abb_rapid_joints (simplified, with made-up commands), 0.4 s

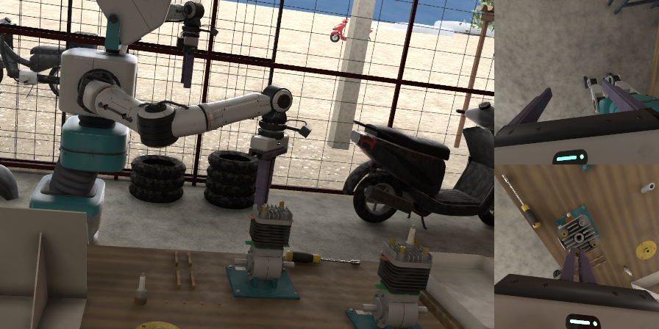R joints 80 63 -65 84 -96 106 -123, 484 -438 225, 0 0 -100, -63 -78 0, 9. L joints -8 127 39 111 -45 99 -139, 324 299 416, 0 0 -100, 0 -100 0, 128. Torso joints 395. Base. Camera 150 -1718 638, 21 95 -24, 97 -18 14
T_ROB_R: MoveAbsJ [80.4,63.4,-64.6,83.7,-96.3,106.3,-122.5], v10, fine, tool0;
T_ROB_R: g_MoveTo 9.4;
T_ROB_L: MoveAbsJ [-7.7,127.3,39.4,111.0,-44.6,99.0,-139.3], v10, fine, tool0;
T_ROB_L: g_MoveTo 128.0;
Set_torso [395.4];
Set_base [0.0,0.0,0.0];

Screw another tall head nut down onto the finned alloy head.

T_ROB_R: MoveAbsJ [81.4,63.5,-65.5,83.5,-95.8,106.3,-73.6], v10, fine, tool0;
T_ROB_R: g_MoveTo 0.4;
T_ROB_L: MoveAbsJ [-7.6,127.6,39.6,110.5,-44.4,99.3,-139.4], v10, fine, tool0;
Set_torso [392.6];
Set_base [0.2,0.0,0.0];
